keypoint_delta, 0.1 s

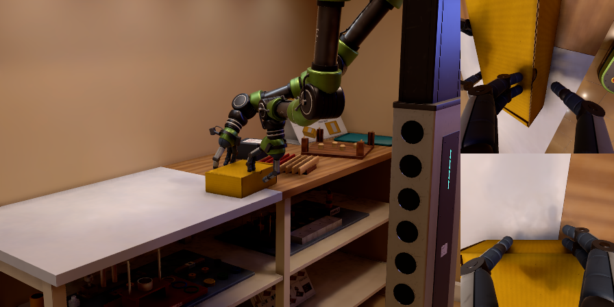R -36 497 2090, -22 96 16, 49 -3 87, 79, tips 0 -49 145, 12 48 146, -12 48 147. L 94 493 1973, -41 86 29, 71 50 -49, 45, tips 0 31 145, 12 -31 147, -12 -31 147. Base. Camera 563, 0 21 98, 100 1 0

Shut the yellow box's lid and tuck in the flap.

R501502499503501505498501497t500500500i500499500m500498500 L500501500497498502503503498t500500499i500502500m500503500 B500500500
